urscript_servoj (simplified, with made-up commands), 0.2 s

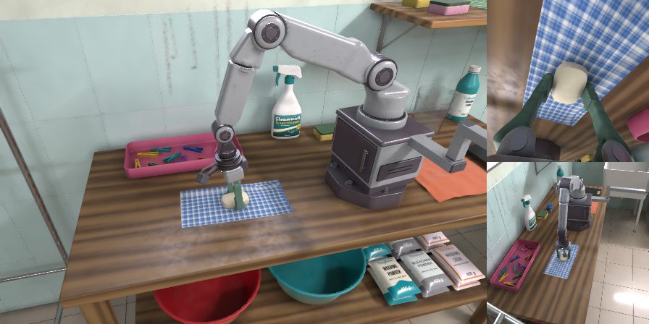R joints 6 63 99 -2 25 -5, 395 -44 24, -13 0 -99, 2 -100 0, 49. Camera 607 623 622, -27 -78 -57, -94 33 0
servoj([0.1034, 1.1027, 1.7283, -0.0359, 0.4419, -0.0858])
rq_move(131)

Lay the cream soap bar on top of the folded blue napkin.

rq_move(92)
